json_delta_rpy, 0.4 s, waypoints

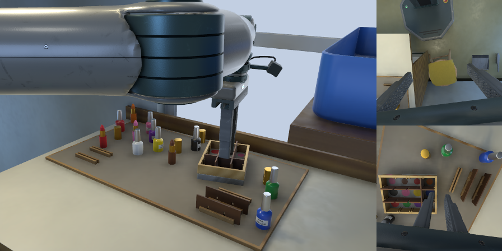R 545 -630 102, 1 0 -100, -100 -1 -1, 24. L 354 72 325, 0 0 -100, 0 100 0, 128. Base. Camera -109 -792 419, 87 34 -36, 38 -92 3

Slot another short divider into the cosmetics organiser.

{"right": {"position": {"x": -84.4, "y": -26.3, "z": -39.1}, "rotation": {"roll": 0.3, "pitch": 0.2, "yaw": -10.3}}, "left": {"position": {"x": 0.0, "y": -0.1, "z": 0.0}}}
